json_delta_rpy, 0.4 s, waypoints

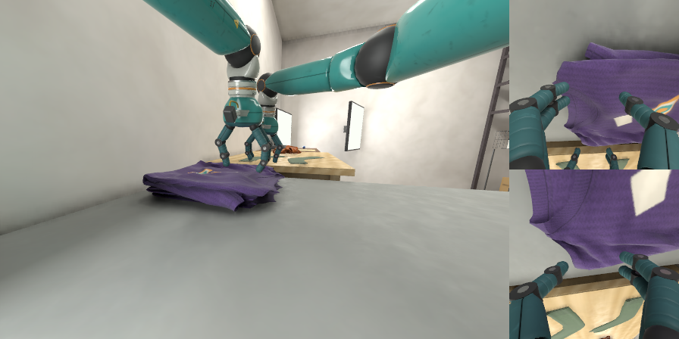R 715 -364 104, 26 -8 -96, 69 72 13, 74, tips 0 -47 146, 12 44 147, -12 45 147. L 553 -212 111, 18 -8 -98, 71 70 7, 73, tips 0 46 146, 12 -44 147, -12 -44 147. Base. Head -28 10. Camera 178 -44 167, 87 -46 -17, -47 -88 0

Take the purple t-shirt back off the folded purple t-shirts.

{"right": {"position": {"x": 1.9, "y": 1.7, "z": -0.7}, "rotation": {"roll": -2.4, "pitch": 2.5, "yaw": -0.4}, "grip": 0.54, "thumb": {"thumb_x": 0.0, "thumb_y": 4.3, "thumb_z": 0.0}, "index": {"index_x": 0.0, "index_y": -2.3, "index_z": 0.0}, "middle": {"middle_x": 0.0, "middle_y": -2.3, "middle_z": 0.0}}, "left": {"position": {"x": 1.8, "y": -1.8, "z": -6.6}, "thumb": {"thumb_x": 0.0, "thumb_y": 0.4, "thumb_z": -1.0}, "index": {"index_x": 0.0, "index_y": -1.9, "index_z": 0.0}, "middle": {"middle_x": 0.0, "middle_y": -1.1, "middle_z": -1.0}}, "base": {"forward": 0.0, "left": 0.2, "turn_left": 0.0}, "head": {"pan": 0.2, "tilt": 0.0}}
